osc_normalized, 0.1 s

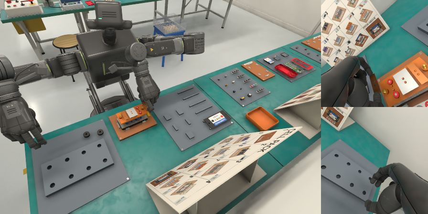R 524 -382 146, 0 0 -100, 100 0 0, 38, tips 15 20 125, 24 74 125, 6 73 125, -10 40 66, -21 39 59. L 521 -1 85, 0 1 -100, -100 -1 0, 26, tips 16 -19 107, 16 -75 107, 6 -45 65, -10 -42 58, -22 -41 52. Base. Camera 960 -217 639, -55 37 -75, 50 86 5

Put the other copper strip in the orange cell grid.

[0.000, 0.000, 0.000, 0.000, 0.000, 0.000, 0.21, 0.000, 0.000, 0.000, 0.000, 0.000, 0.000, 0.000, 0.000, 0.000, 0.000, 0.000, 0.000, 0.000, 0.000, 0.000, -0.016, -0.025, -0.040, 0.000, 0.000, 0.000, 0.77, 0.000, 0.000, 0.000, 0.000, 0.000, 0.000, 0.000, 0.000, 0.000, 0.000, 0.000, 0.000, 0.000, 0.000, 0.000, 0.000, 0.000, 0.000]
